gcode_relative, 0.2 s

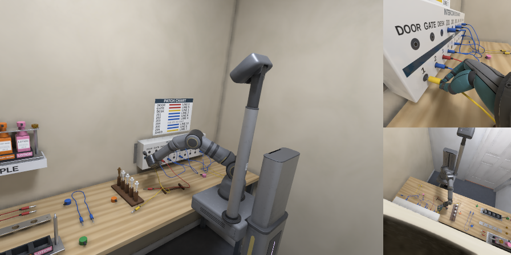R 618 136 101, 71 0 -71, -1 -100 0, 0, tips 13 33 104, 14 45 105, 5 37 59. Base. Camera -511 926 777, 69 -68 -26, -68 -73 11

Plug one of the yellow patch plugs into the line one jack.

G91 G1 X5.7 Y0.0 Z0.1 A0.0 B0.0 C0.0 S0.6
M100 (thumb) 0.0 -1.0 0.3
M100 (index) -0.1 1.1 0.5
M100 (middle) 0.0 0.1 -1.8
